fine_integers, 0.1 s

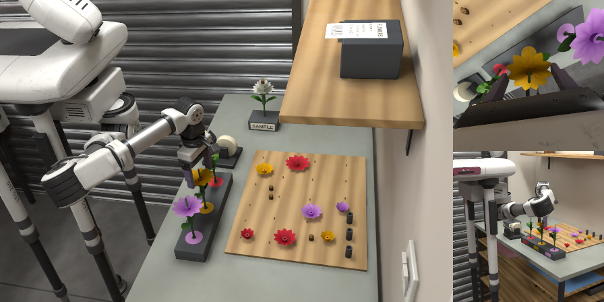R 502 -56 179, 0 0 -100, -26 -96 0, 86. Base. Camera 910 -976 997, -26 76 -60, 96 25 -10
50199,-5598,17863,31131,-4193,-62,8634,0,0,0

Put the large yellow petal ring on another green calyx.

50201,-5594,17882,31130,-4186,-52,10134,-19,-9,0
